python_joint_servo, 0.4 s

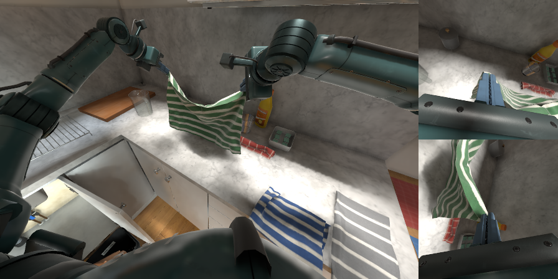R joints 101 25 -81 105 55 -75 -24, 552 1 1266, 76 26 -59, 56 18 81, 1. L joints 87 48 -59 70 79 -67 -1, 682 326 1258, 70 -26 -66, -34 -94 1, 2. Torso joints 498. Base. Head 12 42. Camera 111 18 1433, 73 15 -67, 21 -98 0
right.servo_j([1.763, 0.435, -1.418, 1.832, 0.965, -1.317, -0.420])
right.gripper.move(0.001)
left.servo_j([1.511, 0.834, -1.031, 1.214, 1.379, -1.169, -0.025])
left.gripper.move(0.002)
torso.move(0.498)
base.move(0.000, 0.000, 0.000)
head.move(0.209, 0.733)

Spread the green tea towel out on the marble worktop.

right.servo_j([1.808, 0.550, -1.410, 1.885, 0.999, -1.338, -0.417])
right.gripper.move(0.000)
left.servo_j([1.556, 0.773, -1.032, 1.157, 1.434, -1.157, -0.011])
left.gripper.move(0.000)
torso.move(0.496)
head.move(0.211, 0.733)
